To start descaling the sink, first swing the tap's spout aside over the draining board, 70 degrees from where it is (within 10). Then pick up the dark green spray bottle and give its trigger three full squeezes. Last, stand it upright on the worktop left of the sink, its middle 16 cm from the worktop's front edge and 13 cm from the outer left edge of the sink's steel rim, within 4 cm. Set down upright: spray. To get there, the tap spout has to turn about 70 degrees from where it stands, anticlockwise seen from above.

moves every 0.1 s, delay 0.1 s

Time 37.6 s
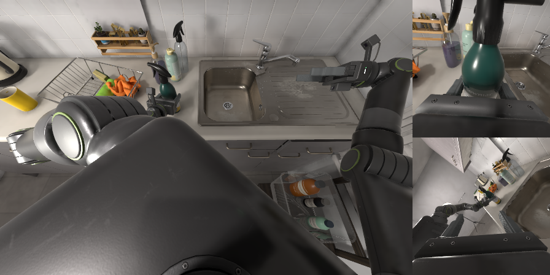C562 R574575339402513516521574565082e593579267 L458623368519531593598501480068e383590286

hold
R500499498
hold
hold
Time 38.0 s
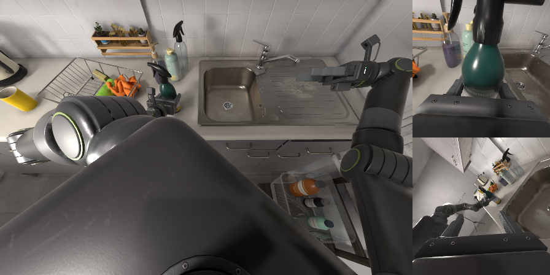C562 R574575340402513516521574565082e593579267 L458623368519531593598501480068e383590286

R500499498 L500498498500500500500
hold
hold
hold
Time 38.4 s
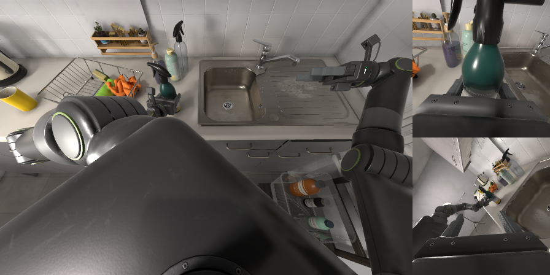C562 R574575340402513516521574565082e593579267 L458623368519532593598501480068e383590286

L500499499501500500528
hold
R500499498
hold
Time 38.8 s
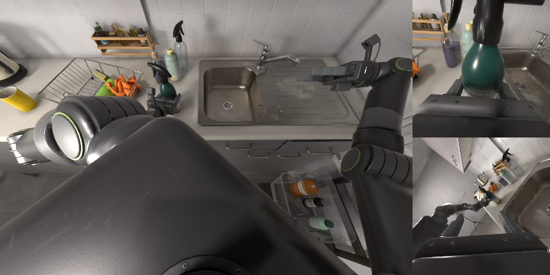C562 R574575340402513516521574565082e593579267 L458623368519531593598501480068e384590286

hold
hold
hold
hold
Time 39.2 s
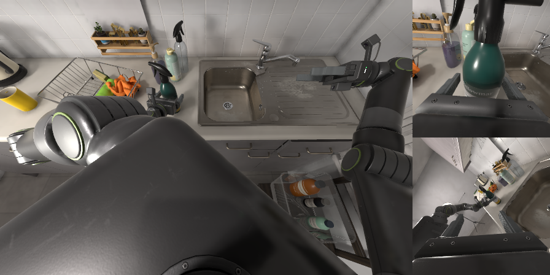C562 R574575340402513516521574565082e593578267 L458623368519531593598501480096e384590286

L499499494
L496499484502500499500
L494499471504500498500
L492499459506500498500
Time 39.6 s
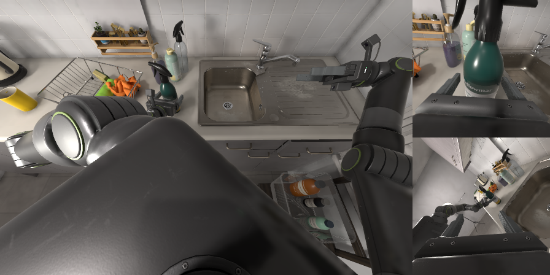C563 R574575340402513516521574564082e593578267 L458623365519530594598501480096e383590281

L492498452507500498500
L493497451507500499500
L495497457506500499500
L497499468504501499500
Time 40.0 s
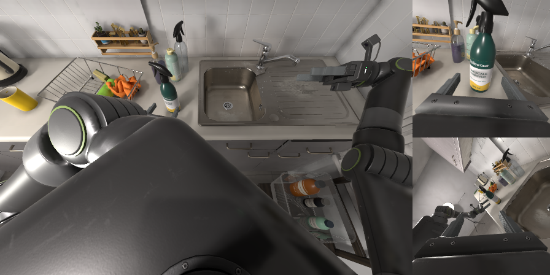C562 R574575340402513516520574565082e593579267 L454623346519520596598500480096e389593248

L498500480503501499500
L498500491
hold
hold
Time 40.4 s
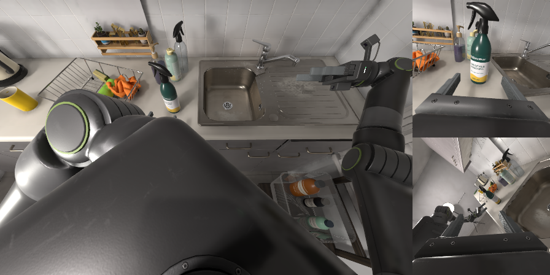C562 R574575340402513516520574565082e593578268 L453623337520516597598500480096e396591232

hold
hold
hold
hold
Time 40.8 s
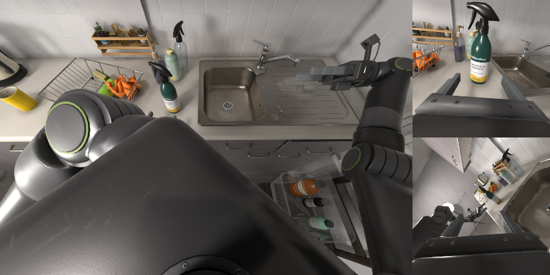C562 R574575340402513516521574565082e593578267 L453623337520516597598500480096e396591232

hold
hold
hold
hold
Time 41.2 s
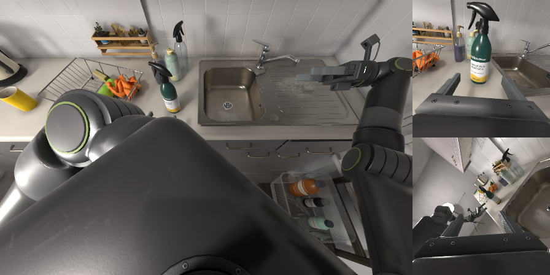C562 R574575340402513516521574565082e593578267 L453623337520516597598500480096e396591232

hold
hold
hold
hold
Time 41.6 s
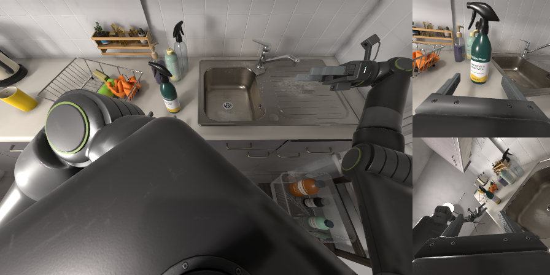C562 R574575340402513516521574565082e593578267 L453623337520516597598500480096e396591232

hold
hold
hold
hold
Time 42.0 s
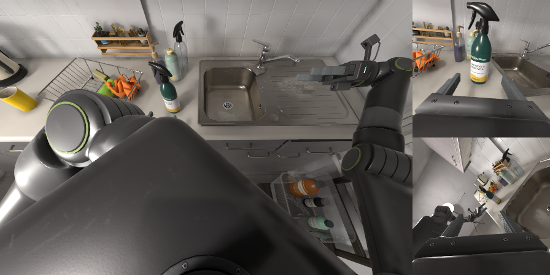C562 R574575340402513516521574565082e593578267 L453623337520516597598500480096e396591232

done
